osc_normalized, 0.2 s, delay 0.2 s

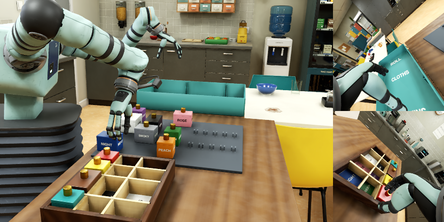R 349 -418 118, 3 2 -100, -52 -86 -3, 32, tips 12 17 105, 19 61 106, 3 62 105. L 564 242 241, 0 0 -100, -100 0 0, 81, tips 13 10 103, 18 -89 104, 3 -90 105. Base. Camera 357 -1286 438, 12 95 -28, 99 -12 1

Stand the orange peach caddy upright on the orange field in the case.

[0.237, 0.158, -0.005, -0.006, 0.008, -0.020, 0.09, -0.002, 0.008, 0.001, 0.004, -0.007, 0.001, 0.000, 0.000, 0.000, -0.002, 0.002, 0.000, 0.000, 0.000, 0.000, -1.00, 0.000, 0.000, 0.000, 0.000, 0.000, 0.000, 0.000, 0.000, 0.000, 0.000, 0.000, 0.000]
